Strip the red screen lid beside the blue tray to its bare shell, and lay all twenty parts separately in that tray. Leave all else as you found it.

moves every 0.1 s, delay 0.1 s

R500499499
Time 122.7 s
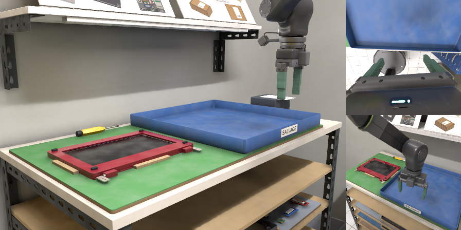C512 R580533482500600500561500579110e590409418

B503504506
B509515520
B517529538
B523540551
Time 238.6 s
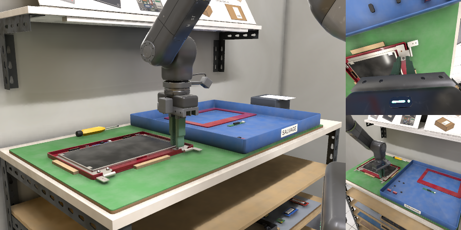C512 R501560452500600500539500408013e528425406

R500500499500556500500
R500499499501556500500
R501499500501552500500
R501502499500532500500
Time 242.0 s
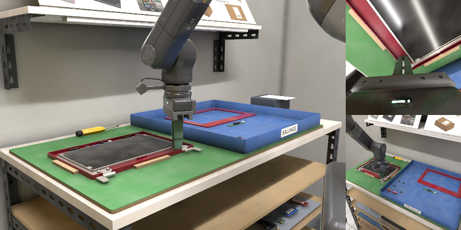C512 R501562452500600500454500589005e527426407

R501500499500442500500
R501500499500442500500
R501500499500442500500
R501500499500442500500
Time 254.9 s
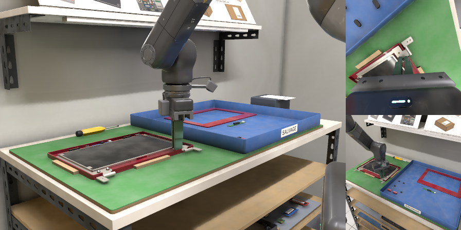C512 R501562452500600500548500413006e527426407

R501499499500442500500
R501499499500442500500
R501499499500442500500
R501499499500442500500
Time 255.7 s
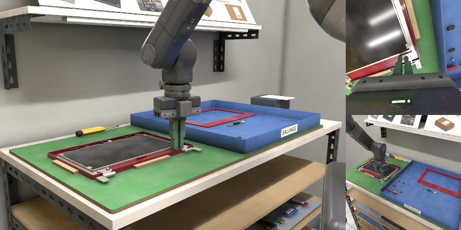C512 R501562452500600500575500566006e527426407

R501499499501443500500
R500499499500442500500
R501499499500442499500
R501500499500442500500
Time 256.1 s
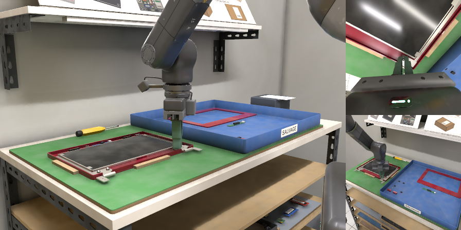C512 R501562452500600500497500600006e527426407

R501500499500442500500
R501500499500442500500
R501500499500442500500
R501500499501442500500
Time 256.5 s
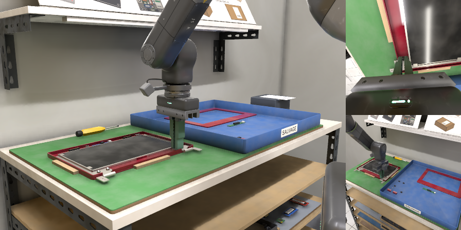C512 R501562452500600500420500560006e527426407

R501500499501442500500
R501500499500442500500
R501500499500442500500
R501500499500446500510
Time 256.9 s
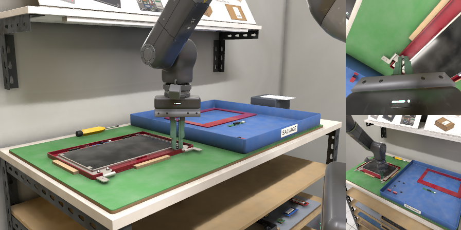C512 R501562452500600500403500476006e527426407

R501500499500467500507
R501500499500489500500
hold
hold
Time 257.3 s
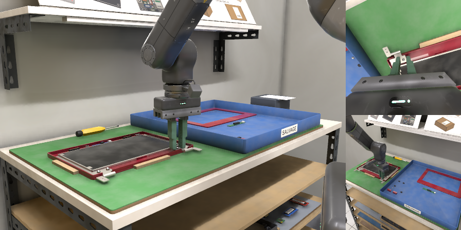C512 R501562452500600500414500449013e527426407

hold
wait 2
R500496500500511500500
R500493500500524500500
R500495499500538500500
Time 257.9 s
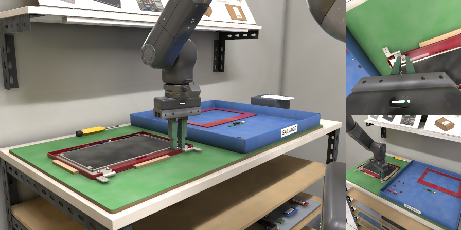C512 R501561452500600500409500460013e527426407

R500498499500550500500
R500499499500555500500
R500499499500556500500
R501499499500556500500
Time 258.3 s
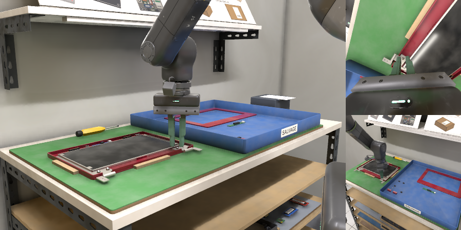C512 R501560452500600500406500534013e528425406

R501499499500556500500
R501499499500556500500
R500499499500555500500
R500499499500555500500
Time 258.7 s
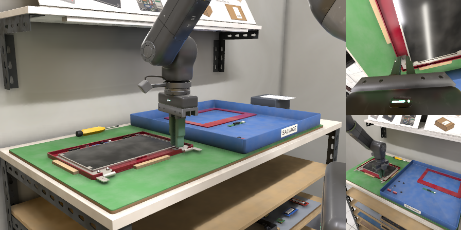C512 R501560452500600500464500593013e528425406

R501499499500556500500
R501500499500556500500
R500500500500556500500
R500499500500556500500
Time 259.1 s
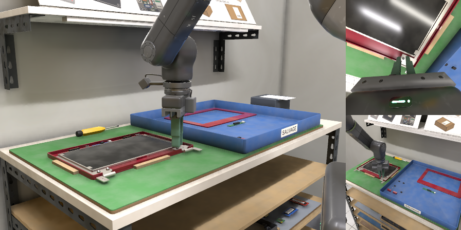C512 R501560452500600500547500588013e527425406

R501499499500556500500
R501499499500556500500
R500499499500556500500
R500499499500555500500
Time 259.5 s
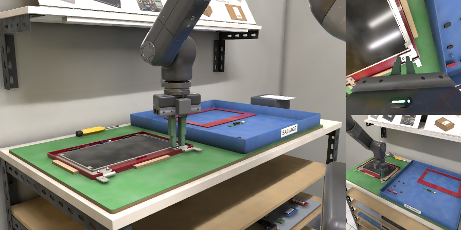C512 R501560452500600500598500522013e527425406

R501500499500555501500
R501500499500556501500
R501499499500556500500
R500499499500556500500
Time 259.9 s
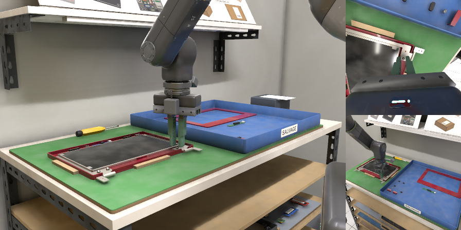C512 R501560452500600500581500441013e527425406

R500499499500556500500
R500499500500556500500
R501499500500556500500
R501499499500556500500
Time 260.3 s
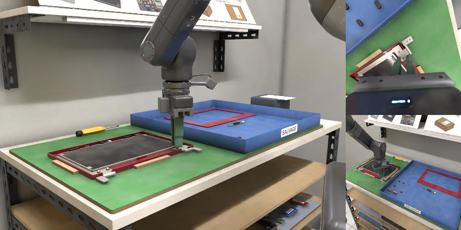C512 R501560452500600500507500400013e528426407

R501500499501552500500
R500502499501532500500
R500503499
R501503499500501500500
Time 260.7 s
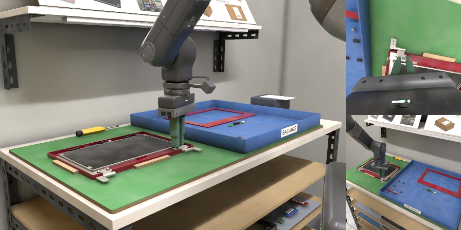C512 R501561452500600500449500414013e527426407

R501502499500500500488
hold
hold
hold
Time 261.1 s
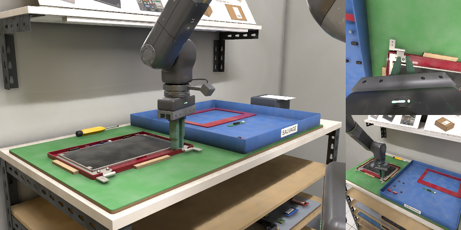C512 R501562452500600500449500414013e527426407

hold
hold
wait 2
R501499499500477500500
R501499499500454500500
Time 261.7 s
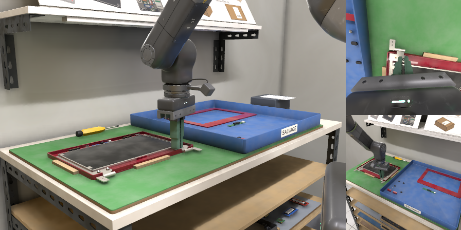C512 R501562452500600500453500411006e527426407

R501499499500447500500
R501499499500447500500
R501499499500447500500
R501499499500447500500
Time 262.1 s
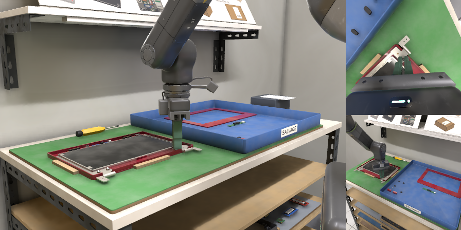C512 R501562452500600500532500405006e527426407

R501499499500447500500
R501499499500446500500
R501499499500446500500
R501499499500447500500
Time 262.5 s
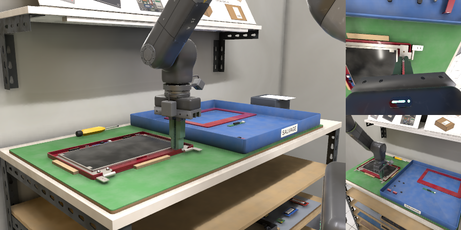C512 R501562452500600500591500459006e527426407

R501499499500447500500
R501499499500447500500
R501499499500446500500
R500499499501450500500
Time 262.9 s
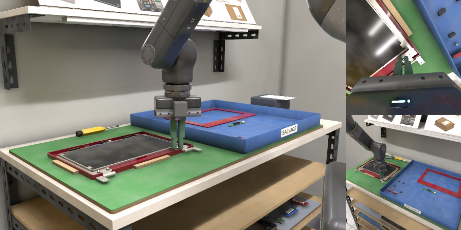C512 R501562452500600500592500538006e527426407

R500499499501470500500
R500499499500490500500
hold
hold
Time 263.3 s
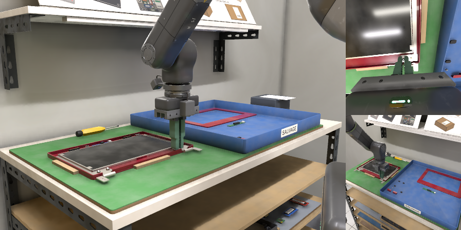C512 R501562452500600500572500570006e527426407

R501498500
R501495500
R500489499
R500486499
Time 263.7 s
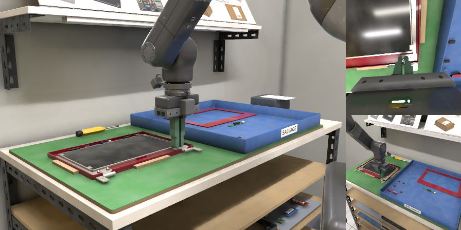C512 R501560452500600500572500569006e528425406

R501490499
R501496499
hold
hold
R509494504500501500500
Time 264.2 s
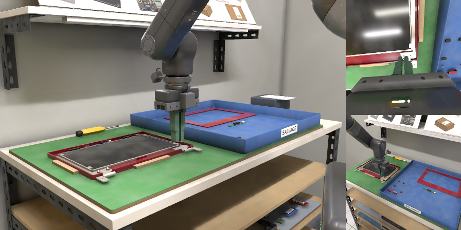C512 R501557452500600500572500569006e529423405

R519489509500502500500
R529485515500503500500
R535484519500505499500
R541487522500505500500
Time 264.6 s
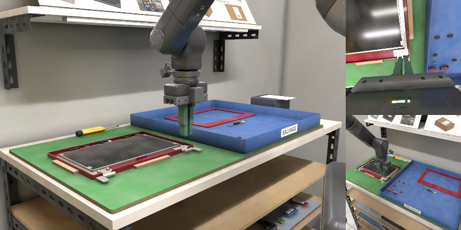C512 R510552457500600500575500567006e537420407

R544493523500505500500
R543502522501505499500
R539510520501505499500
R533517516500504500500
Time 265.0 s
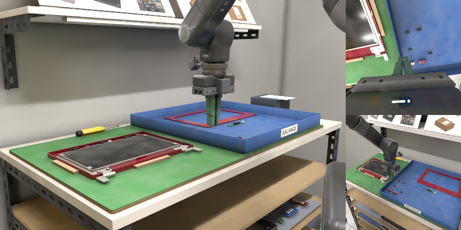C512 R529551467500600500580500560006e546420414

R527521512500503500500
R516520507
R506517502
R501510499
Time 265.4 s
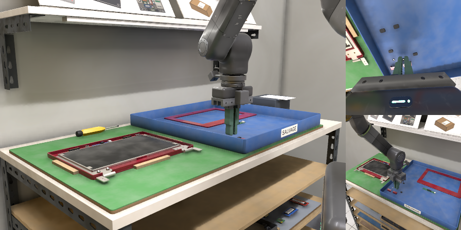C512 R539560472500600500582500558006e548425422

R501504499501500500510
R501500499500500500507
R501500499500500500500
R500500499
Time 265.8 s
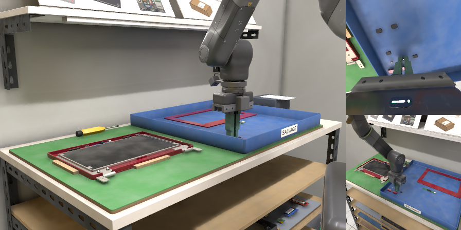C512 R539562472500600500582500558015e547426422

hold
hold
hold
R500492498
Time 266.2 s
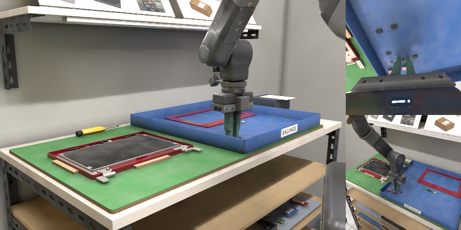C512 R539562472500600500582500558013e547426422

R497485496
R488479489
R478477481500501500500
R469478474500502500500
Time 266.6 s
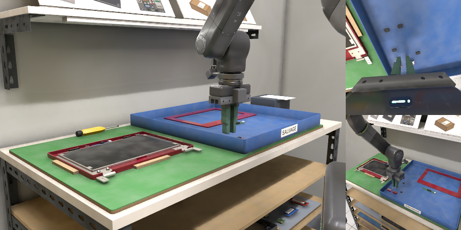C512 R533554468500600500582500557013e547420415

R463482470500502500500
R460489467500503500500
R459495466500503500500
R459499466500502501500
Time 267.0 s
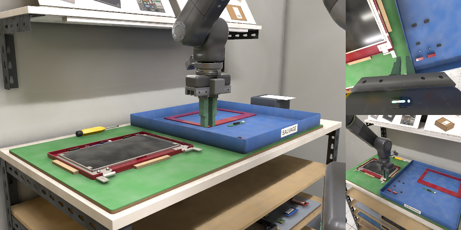C512 R516549454501600501584499554013e540417403

R459502467500502501500
R459505467499503500500
R459507467499503500500
R459508468500502501500
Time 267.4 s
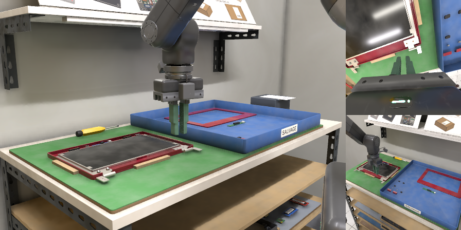C512 R497551440501600500586499550013e530418395

R459508468500502501500
R459509468500502501500
R459510468500503501500
R461509470
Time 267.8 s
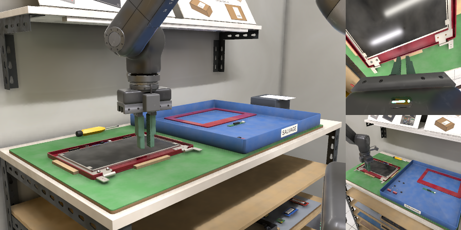C512 R478555426500600501588500547013e519423388

R464509472499502500500
R471508478499502500500
R479506484500502501500
R490502491500501501500
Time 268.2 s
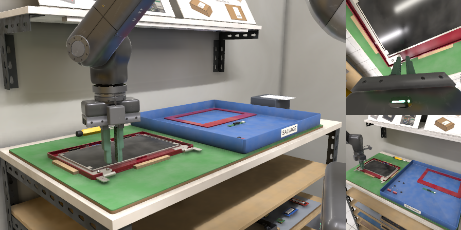C512 R465559416500600500590500544013e511427382

R498500497
hold
hold
hold
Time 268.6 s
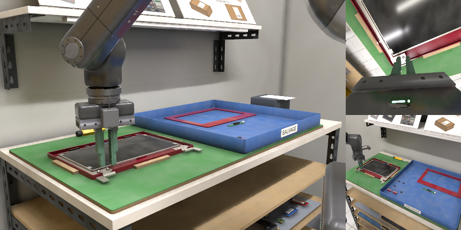C512 R464559415500600500590500544013e511428382

hold
R501499501
hold
hold
R501499500
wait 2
R500504500
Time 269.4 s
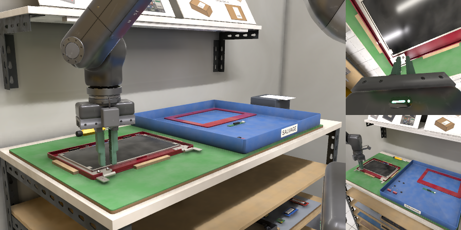C512 R464559415500600500590500544013e511428382

R500508500
R501507500
R501503499
hold
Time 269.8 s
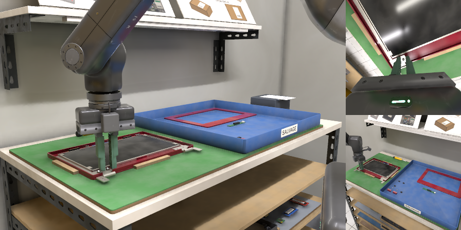C512 R464562415500600500590500544013e509429383

hold
R501500500500500500487
hold
R501499500
hold
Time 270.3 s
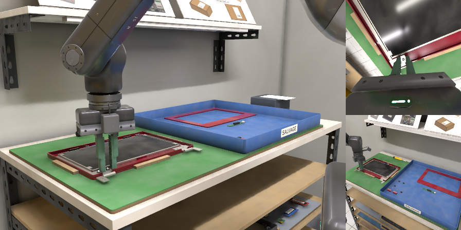C512 R464562415500600500590500544007e509429383

hold
hold
R501499500500477500500
R501499500500454500500
R501499500500447500500
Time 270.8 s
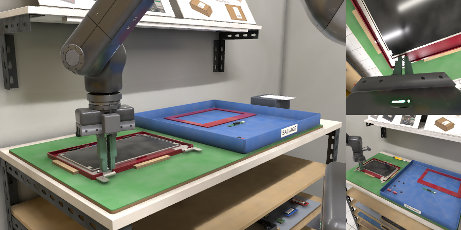C512 R464562415500600500576500565006e509429383

R501499500500446500500
R501499500500446500500
R501499500500446500500
R501499500500446500500
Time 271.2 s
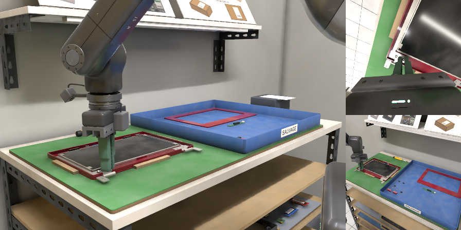C512 R464562415500600500504500600006e509429383

R501499500500446500500
R501499500500446500500
R501499500500446500500
R501499500500446500500
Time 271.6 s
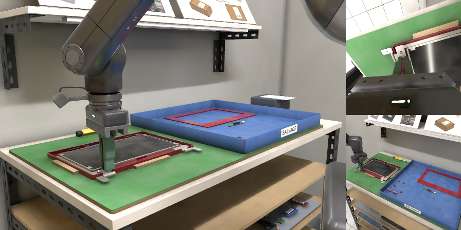C512 R464562415500600500429500570006e509429383

R501499500500446500500
R501499500500446500500
R501499499500446500500
R501499499500445500500
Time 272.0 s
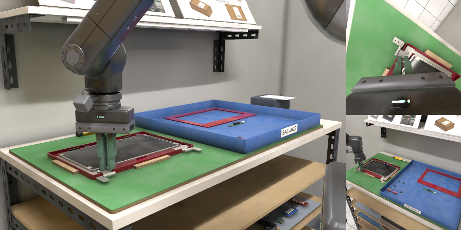C512 R464562415500600500400500495006e509429383

R501499500500445500500
R501499500500446500500
R501499500500450500510
R501499500500469500507
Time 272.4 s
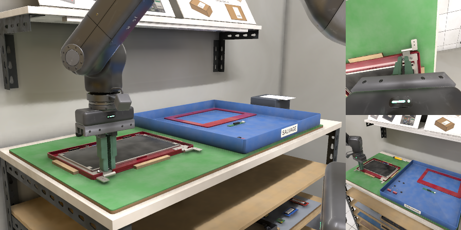C512 R464562415500600500436500423006e509429383

hold
R501499500500499500500
hold
hold
